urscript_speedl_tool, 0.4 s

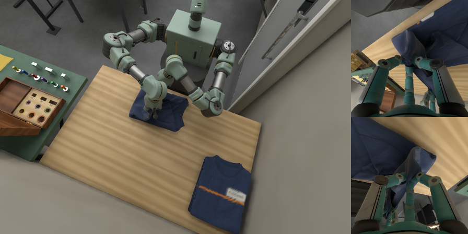R -104 850 355, -20 98 8, -91 -21 35, 3, tips 0 -12 145, 7 5 143, -6 5 143. L -55 848 500, -32 94 12, 88 35 -33, 4, tips 0 11 145, 8 -5 144, -8 -5 144. Base. Camera 1822, 4 94 33, 100 -4 0

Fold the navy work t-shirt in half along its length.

speedl(in_tool([0.000, -0.143, 0.078, -0.14, 0.01, 0.01]), a=5) # right
rq_move(255) # right
set_thumb([0.000, 0.000, 0.000]) # right
set_index([0.000, 0.000, 0.000]) # right
set_middle([0.000, 0.000, 0.000]) # right
speedl(in_tool([0.001, 0.150, 0.055, 0.10, 0.01, 0.02]), a=5) # left
rq_move(255) # left
set_thumb([0.000, 0.000, 0.000]) # left
set_index([0.000, 0.000, 0.000]) # left
set_middle([0.000, 0.000, 0.000]) # left
set_base([0.000, 0.000, 0.000])
